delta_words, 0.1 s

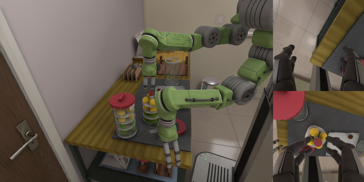R 36 387 719, -4 98 17, 8 -17 98, 38, tips 18 -27 146, 18 27 147, -18 27 146, -18 -27 147. L 83 544 438, 0 100 1, -20 -1 98, 126, tips 18 74 147, 18 -74 147, -18 -74 147, -18 74 147. Base. Camera 632, -4 50 87, 100 8 0

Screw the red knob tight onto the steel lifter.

R left 2 near 2 tipnear 5 ccw 17 tipright 3 close 1i500500500m500500500r500500500 L right 0
